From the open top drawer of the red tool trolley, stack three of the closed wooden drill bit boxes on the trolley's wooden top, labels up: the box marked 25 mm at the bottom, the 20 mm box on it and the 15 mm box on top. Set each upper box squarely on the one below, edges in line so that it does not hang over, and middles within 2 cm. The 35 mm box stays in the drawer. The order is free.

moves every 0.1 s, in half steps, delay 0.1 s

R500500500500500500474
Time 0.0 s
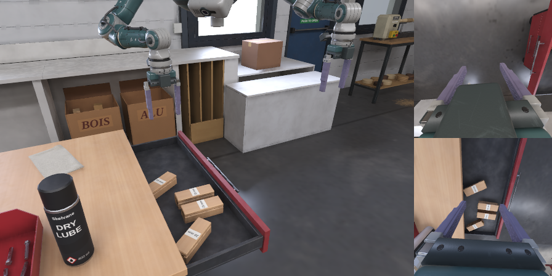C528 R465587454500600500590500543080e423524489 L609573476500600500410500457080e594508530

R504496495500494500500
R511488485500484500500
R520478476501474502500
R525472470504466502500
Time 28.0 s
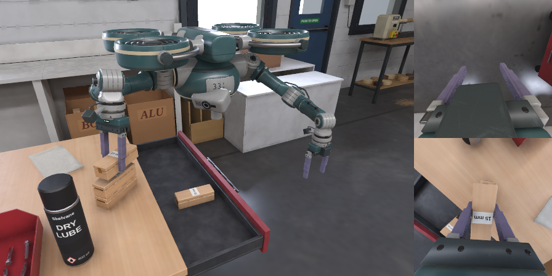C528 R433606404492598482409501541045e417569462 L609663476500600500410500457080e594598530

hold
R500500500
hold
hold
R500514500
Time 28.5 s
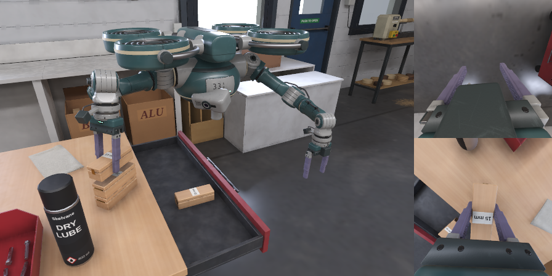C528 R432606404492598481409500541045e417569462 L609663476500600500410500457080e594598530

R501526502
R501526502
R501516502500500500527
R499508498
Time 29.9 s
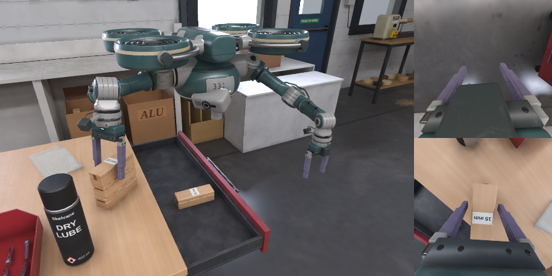C528 R432611404492598482409500541072e416570463 L609663476500600500410500457080e594598530

R500430500
R500424500
R500434500
R500464500
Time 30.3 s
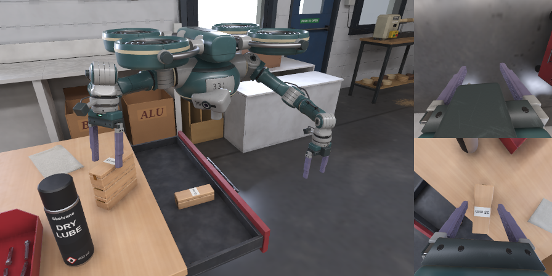C528 R432597404492598481409500541072e420566460 L609663476500600500410500457080e594598530

hold
R500498500
hold
hold
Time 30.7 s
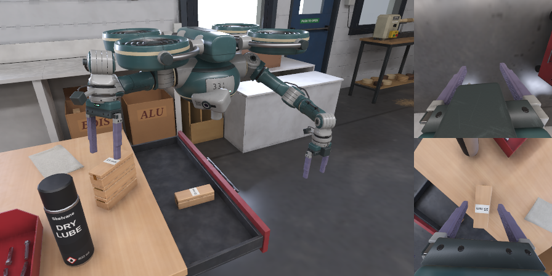C528 R432594404492598481409500541072e421565459 L609663476500600500410500457080e594598530

hold
R501498502e496492505 L500496500
R500484500e496478505 L500484500e500484500
R500466500e497464502 L500466500e500466500
R500450500e500452500 L500450500e500452500
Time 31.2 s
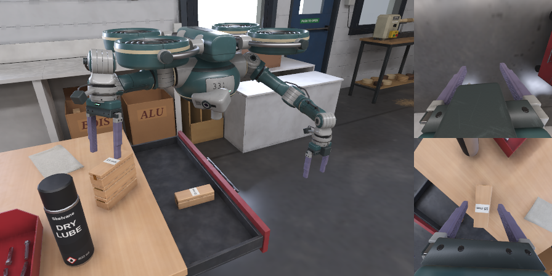C528 R432593404492598482409500541072e421563460 L609662476500600500410500457080e594597530

R500442500e502446499 L500442500e503446501
R500440500e503446498 L500440500e503448501
R500448500e502450499 L500446500e502452499
R500454500e500454500 L500454500e500454500
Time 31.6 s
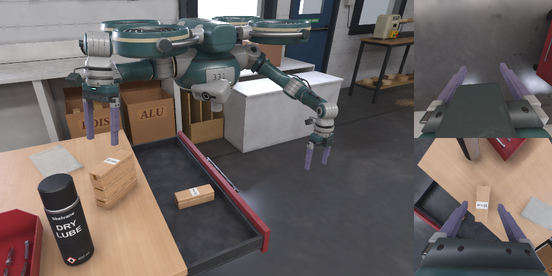C528 R432583404492598481409500541072e421553460 L609651476500600500410500457080e594587530

R500462500e498458501 L500462500e497456499
R500472500e495466503 L500472500e496462497
hold
hold
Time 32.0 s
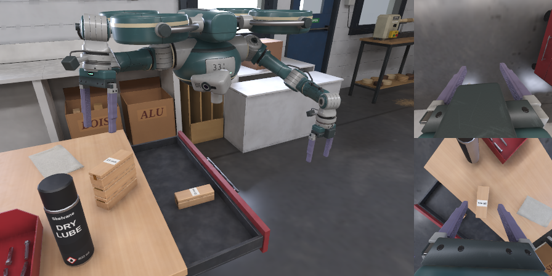C528 R432574404492598481409500541072e420544460 L609643476500600500410500457080e594577530

hold
hold
hold
L500500500
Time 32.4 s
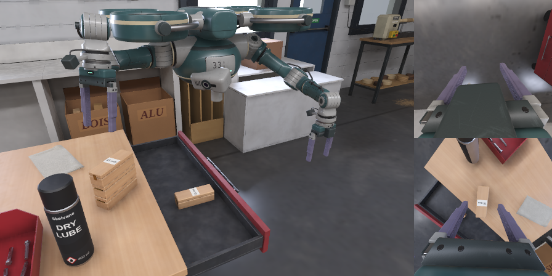C528 R432575404492598481409500541072e420545460 L609643476500600500410500457080e594578530

hold
hold
hold
hold
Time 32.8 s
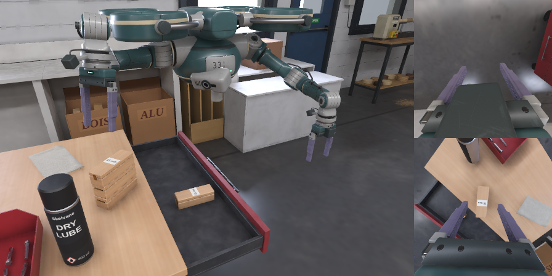C528 R432574404492598481409500541072e420545460 L609643476500600500410500457080e594578530

hold
hold
hold
hold
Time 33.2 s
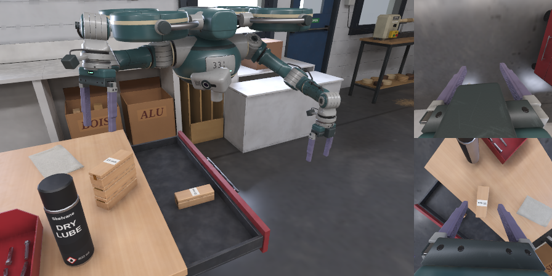C528 R432574404492598481409500541072e420545460 L609643476500600500410500457080e594578530

done
